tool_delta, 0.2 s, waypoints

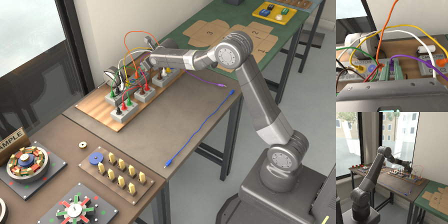R -149 932 1242, -56 71 42, 60 0 80, 11. Base. Camera 1839, -2 71 71, 100 3 0

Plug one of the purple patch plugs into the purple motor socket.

R498499502500500500489
